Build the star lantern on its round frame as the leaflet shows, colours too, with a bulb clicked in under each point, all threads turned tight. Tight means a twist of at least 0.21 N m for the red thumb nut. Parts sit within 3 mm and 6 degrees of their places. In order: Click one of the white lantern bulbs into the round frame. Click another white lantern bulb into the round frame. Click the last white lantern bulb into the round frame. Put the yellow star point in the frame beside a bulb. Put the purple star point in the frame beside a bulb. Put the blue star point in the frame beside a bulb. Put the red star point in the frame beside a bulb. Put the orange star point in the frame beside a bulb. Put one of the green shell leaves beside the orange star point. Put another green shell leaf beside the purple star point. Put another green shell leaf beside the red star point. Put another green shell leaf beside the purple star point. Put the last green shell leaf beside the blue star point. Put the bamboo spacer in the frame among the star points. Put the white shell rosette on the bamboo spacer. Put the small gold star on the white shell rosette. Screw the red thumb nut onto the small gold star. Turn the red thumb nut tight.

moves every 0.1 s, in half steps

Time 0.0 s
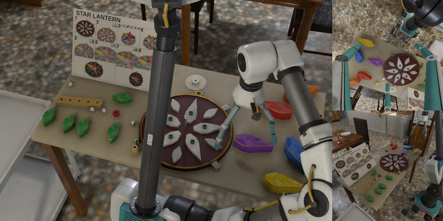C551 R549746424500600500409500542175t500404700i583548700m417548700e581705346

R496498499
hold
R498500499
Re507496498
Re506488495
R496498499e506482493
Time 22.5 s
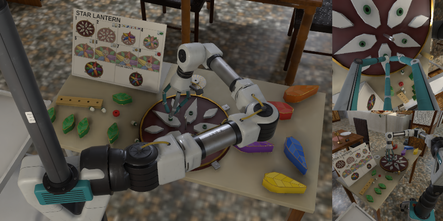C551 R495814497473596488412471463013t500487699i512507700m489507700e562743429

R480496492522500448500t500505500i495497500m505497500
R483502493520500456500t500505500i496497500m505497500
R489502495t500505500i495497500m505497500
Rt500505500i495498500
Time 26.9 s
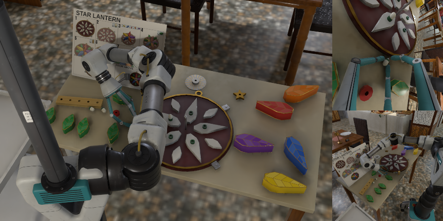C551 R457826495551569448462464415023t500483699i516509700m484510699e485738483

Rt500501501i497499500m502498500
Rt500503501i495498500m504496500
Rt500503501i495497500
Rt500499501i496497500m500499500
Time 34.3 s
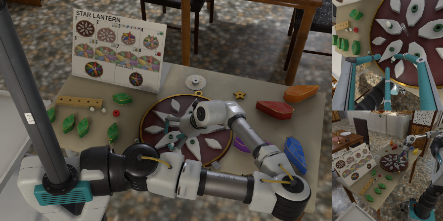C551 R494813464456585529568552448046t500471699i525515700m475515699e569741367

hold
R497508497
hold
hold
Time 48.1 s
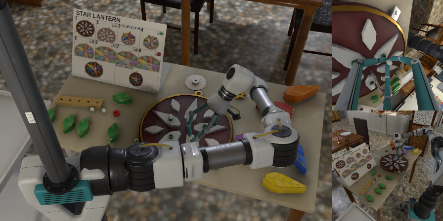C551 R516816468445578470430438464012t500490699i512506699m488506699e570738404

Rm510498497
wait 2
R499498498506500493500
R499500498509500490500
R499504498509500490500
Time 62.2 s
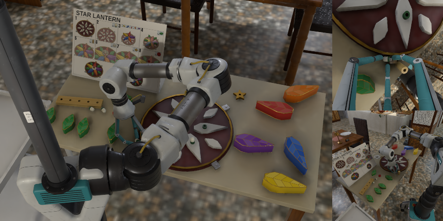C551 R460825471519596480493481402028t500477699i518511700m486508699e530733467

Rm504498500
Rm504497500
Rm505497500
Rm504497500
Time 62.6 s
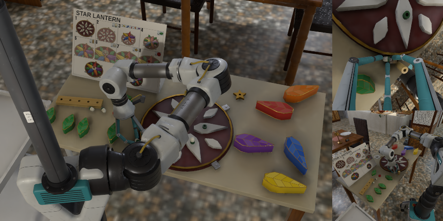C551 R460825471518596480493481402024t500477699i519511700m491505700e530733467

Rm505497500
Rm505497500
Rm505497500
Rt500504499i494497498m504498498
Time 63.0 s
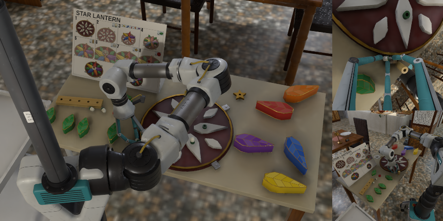C551 R460825471518596480493481402020t500476699i519511700m496502700e530733467

Rt500506499i492495498m504497497
Ri493496498m503498498
Rm504497498
Ri494496498
Ri494495498
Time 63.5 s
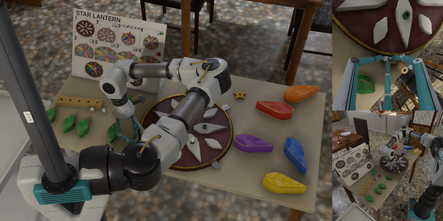C551 R460825471519596480493481402018t500478699i517510699m496502699e530733467

Rt500505498
hold
R498486499500498500500
R499464502499496502500
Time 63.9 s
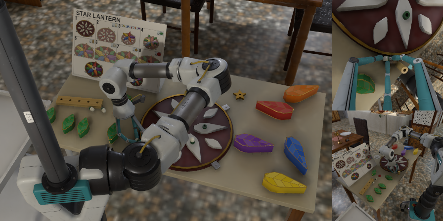C551 R460825471519596480494481402018t500478699i517510699m496502699e530733467

R499450516500480508500t500506499
R502452542498456520500
R503470568497428530500
R506486585497412537500e530504476
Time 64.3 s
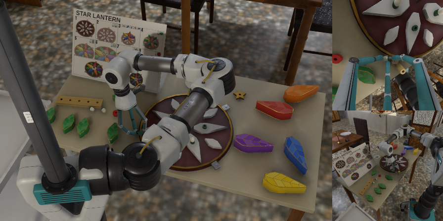C551 R460818479512598483521481404018t500478699i517510699m496502699e533731464

R506496592501402538500
R505500593505398539500
R505502595507396538500
R505502595512396535500
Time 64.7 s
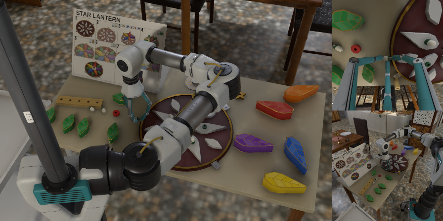C551 R460819495498599488573493432018t500478699i517510699m496502699e538733461

R504508591515402532500i494494498
R505522581517412528500
R502530561515432521500
R502534536511458514500
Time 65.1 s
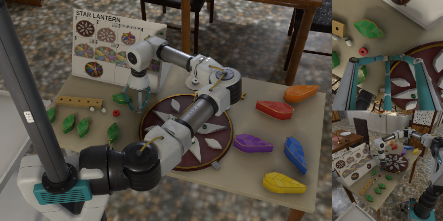C551 R460822509488599492596510472018t500478699i517510699m496502699e539737460

R498528514e500512500
R498520501
R499512498
hold
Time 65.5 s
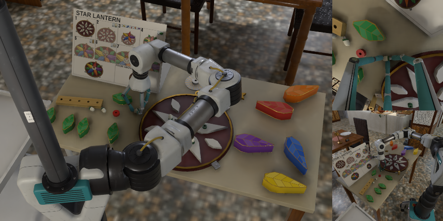C551 R460826510486599493597512478018t500478699i517510699m496502699e539738460

hold
hold
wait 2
Rm503497499
hold
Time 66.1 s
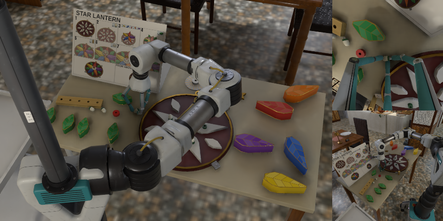C551 R460826510486599493597512477018t500478699i517510699m496502699e539738460

R499500498
hold
hold
Rt500503499i497497499m502498499
Rt500501500i500500501m501500500
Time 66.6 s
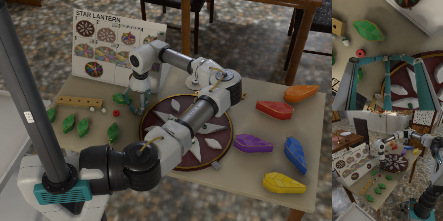C551 R460826510486599494597512477018t500478699i517510699m496502699e539738460

Rt500499500i501501500m499501500
Rt500498500i502501500m498501500
Rt500498500i503501500m498501500
Rt500498500i504502500m497501500
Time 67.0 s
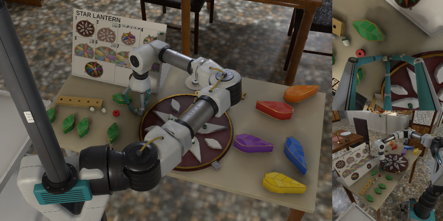C551 R460826510486599494597512477022t500475699i518510699m494503699e539739460

R499498498t500494500i508505501m491505500
Ri509505501m487508500
Rt500498500i509505501m487508500
Rt500502500i508505501
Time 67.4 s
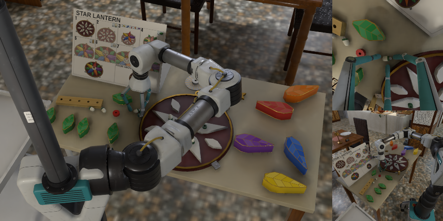C551 R460826510486599493597512477039t500469699i523513698m481511699e539738460

R498486499501502496500t500504500i507504502m496502500
R498466499505506489500t500504500i506504502
R490456497512512474500t500504500i497499501m504497500
R483462495521518458500t500504500i489494499
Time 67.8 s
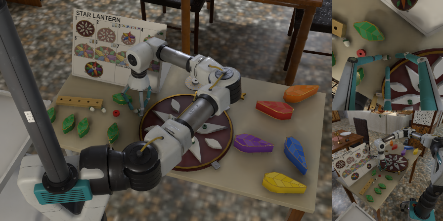C551 R461823510491600496597508475042t500475699i528516700m479512699e538736461

R480476492527524444500t500504500i489493499m504498500
R476486495534528435500t500504500i495497499m503499500
R478490496540528435500t500503499i496498499m505497499
R478494496544528436500t500514495i483490493m519489493
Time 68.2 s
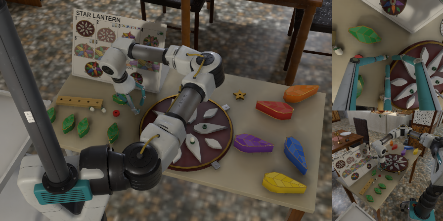C551 R460820510525596512590482461026t500480699i517510699m484509699e522728471

R480496496543526440500t500502499i497498499m503498499
R480498496542524444500t500510498i489493496m510494496e351488551
R484498497537520453500t500493503i509505504m489506504e361484538
R489498497529514465500e391480523
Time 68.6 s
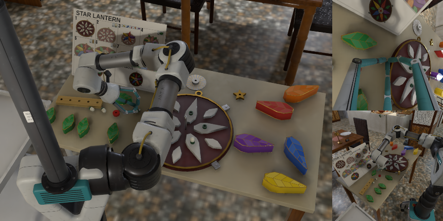C551 R459819511556578527575466443005t500488697i508504696m494503696e498725480

R492496498520508477500e429486512
Re463496506
hold
R501498498
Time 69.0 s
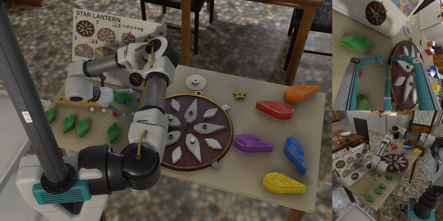C551 R459818511565569531569464437024t500481699i516509699m484509699e489723482

hold
hold
hold
hold
R497518497502502501500
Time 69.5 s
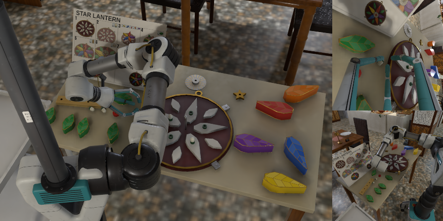C551 R459818511565570531569464437024t500481699i516509699m484509699e489723482

R497536495
R497548495
R497544497500502500500
R497528497
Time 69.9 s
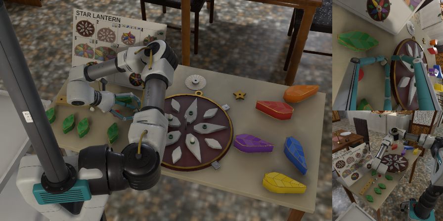C551 R459824511565569531568464436025t500481699i516509699m484509699e488728483

hold
Rm499500500
Rt500500501i498499500m502498500
Rt500502501i496498500m503497500
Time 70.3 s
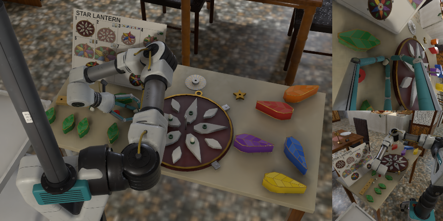C551 R459826511565569530568464436023t500483699i516509699m485509699e487729483

Rt500503501m503497500
Rt500503500i496498500m504498500
Rt500498500i496498500m499500500
Ri496498500
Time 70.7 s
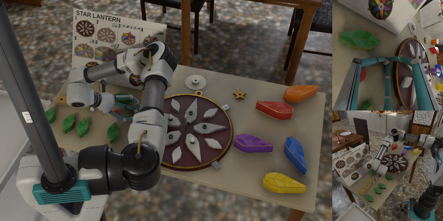C551 R459826511565569531568464436015t500486699i511506699m488509700e487729483

Ri496498500
Rt500501500i498499499m504497499
Rt500504499i494497497m508495497
Rm507495498
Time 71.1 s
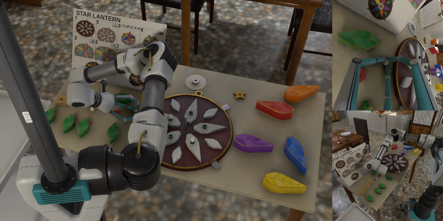C551 R459826511565569530568464436013t500486698i510505699m488508699e487729483

hold
Rm505495498
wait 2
R499476498
R503450497499500502500
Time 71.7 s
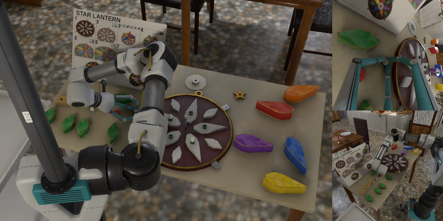C551 R459826511565569530568464436012t500486698i508505698m489508699e487729483

R519422493497500510500i498499500m504496499
R539410487492500520500i501500501m503496499e600430472
R575416479483500537500e663426445
R605428471475500549500i499498500m504495498e717442411
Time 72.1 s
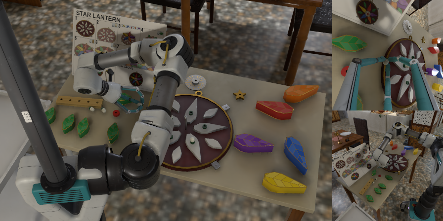C551 R466812509555579526572470438012t500486698i508504699m488508699e501718479

R626438463469502560500t500504499i498498499m505494498e749472374
R635444459466502565500
R639446460465500569500
R646448460464500571500t500505499
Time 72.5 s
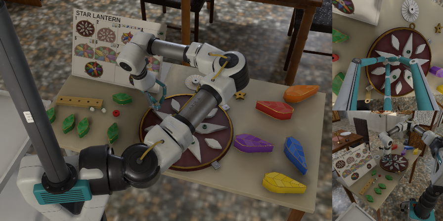C551 R483805502527596511580484442012t500485699i508504698m488507699e541716455

R649448461466500571500
R652450460465500573500
R653452458465500573500
R653454458464500573500
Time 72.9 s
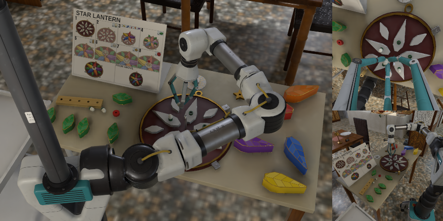C551 R508797493481597489581510442012t500486699i508504698m488507699e563727425

R648468461466500571500
R637488462467500567500
R607526470476500553500i500499500
R567564478484498533500e498514506
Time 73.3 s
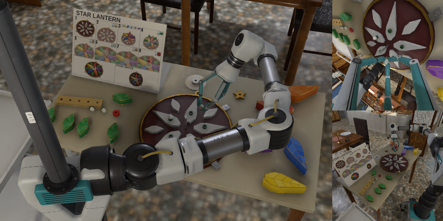C551 R528795487447581474574528439012t500486699i508504698m488507699e567733416

R531592488
R508604494t500503499i501500500m503495498
R499596498500500500500
R497578497
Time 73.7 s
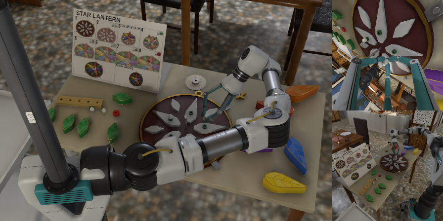C551 R530811486444578471573530438013t500485699i509504699m488507699e567735418

R499550498t500504499
R499524498
hold
hold
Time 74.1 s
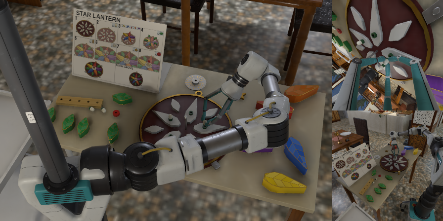C551 R530816486444578472573530438013t500485699i509504699m488507699e566736419

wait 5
R497496497
hold
hold
hold
R498502499
R500506500
R498512499
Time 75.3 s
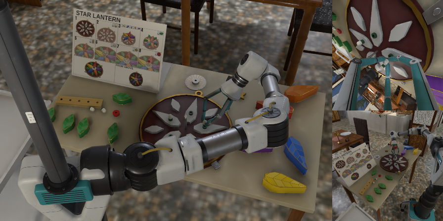C551 R530817486444578472573530438013t500485699i509504699m488507699e566737419

R499512498
R497514497
R499512498
R499508498
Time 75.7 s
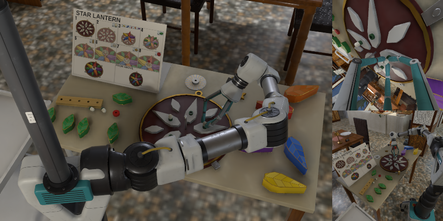C551 R530820486444578472573530438013t500485699i509504699m488507699e566737420

hold
R497500497
hold
Rt500505498i500501501m504495498
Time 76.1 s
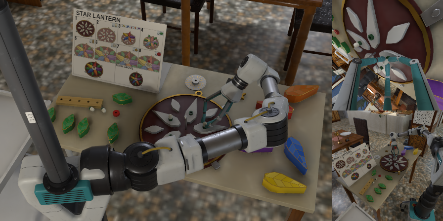C551 R530820486444578472573530438012t500485699i508503698m488507699e566737420

hold
Rt500503499m502497499
Rt500500501i501500500m500499500
Rt500499501m499500500
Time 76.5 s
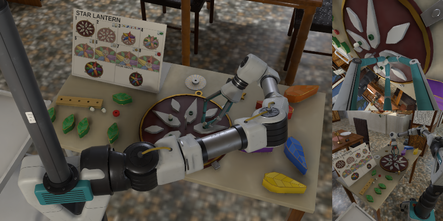C551 R530820486444578472573530438013t500484699i507503698m487507699e566737420

Rt500498500i502501500m499501500
Rt500498499i503502500m498501499
Rt500497500i504502501m497501500
Ri505503501m497501500
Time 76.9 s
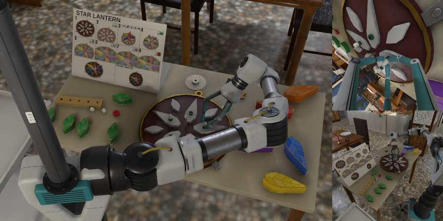C551 R530820486444578472573530438017t500482699i508503697m485508699e566737420

Rt500499500i506503501
R495492496505500491500t500501500i507504502
R492480493514500475500t500501500i506504502m500501500
R486462492520500460500t500504501i499501502m504498501
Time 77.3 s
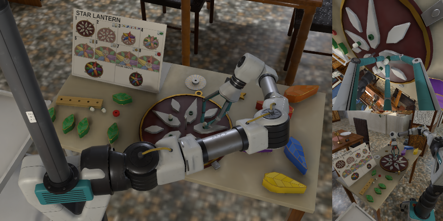C551 R530819486450583475575527440023t500482699i515508699m484509699e567737418

R483448488525500451500t500504500m504498500
R480450490526500447500t500505500i496498500m504498500
R480464492528500448500t500505500i495497500m505497500
R480482492528500448500t500505500i495497500
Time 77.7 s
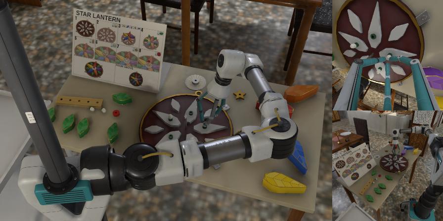C551 R529814486477597488581512442010t500489700i510505700m490506700e569735409

R480496490526500447500t500505500i496498500m505497500
R483502493521500456500t500505500i495497500m505497500
R489502495514500473500t500505500i495497500m505497500
Rt500501500i499499500m501499500
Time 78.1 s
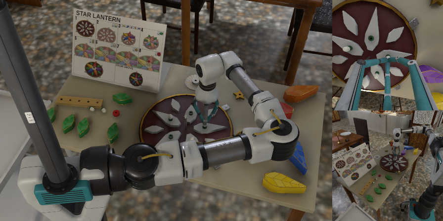C551 R528814485500600500582500443000t500494700i506503700m494503700e570734407

Rt500506498i493496497m507496497
hold
hold
R499502498
R499508498
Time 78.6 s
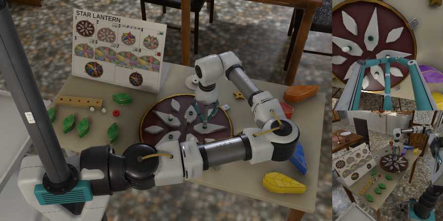C551 R528815485500600500582500443000t500495700i505503700m495503700e570734407

R499518498
R499522498
R497530497t500508497i490494496m510494496
R499536498
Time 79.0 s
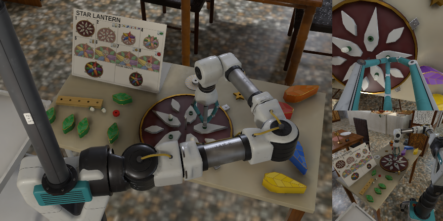C551 R528816486500600501582501443001t500495699i506505700m494505700e570734407

hold
R499532496
hold
R501532496
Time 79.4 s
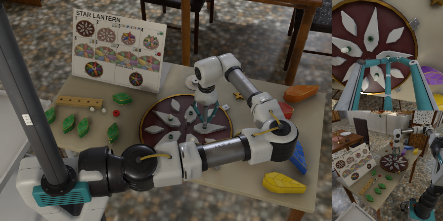C551 R528816486500600501582501443001t500496698i507506699m494506699e570734407

hold
hold
R499484496498500499500t500505499i490493497m509492497
R499438498500500500500t500497500i498497499m501497499
R497398497t500489501i507503500m492503500
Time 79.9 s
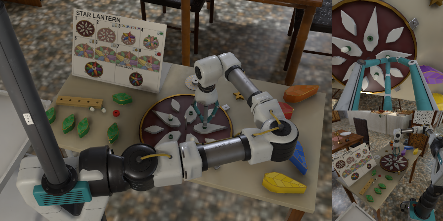C551 R528814486500600500582500443000t500495699i505504699m495503699e570734407

R486376498t500486500i511506500m489506500
R453398505500492500500
R413434518500486500500t500496500
R376478530498478499500
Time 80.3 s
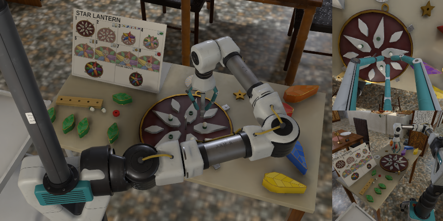C551 R523797487500600502584501446024t500481699i516509699m484509699e569732410

R354508533500474500500e463462610
R345528537500472500500e452458619
R343534536500472500500
R343536536500474500500
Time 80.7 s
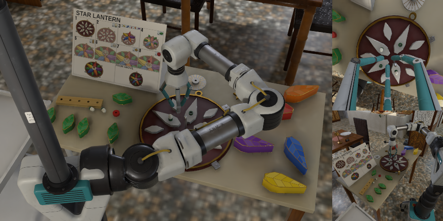C551 R498800493500600501591500459025t500481699i516509699m484509699e561725430

R343536536500474500500
R343536536500472500500
R341536536500472500500e403494615
R340536538499472502500e391500611
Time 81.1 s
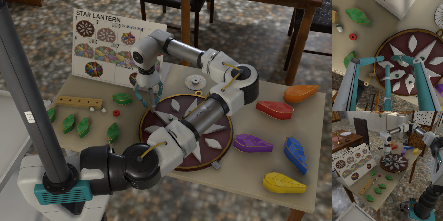C551 R473806500501600500597499474025t500481699i516509699m484509699e546723452

R340536538501472502500e383502603
R343536536501472502500
R343536536501472502500
R348536534500474500500
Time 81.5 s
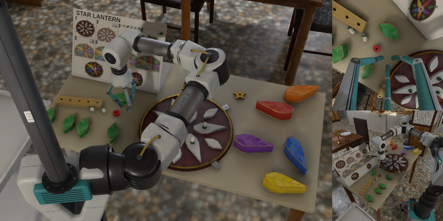C551 R447813507500600500599500490025t500481699i516509699m484509699e525724469

R359534533500476500500
R388524525502480501500
R420516516501486502500
R456508508
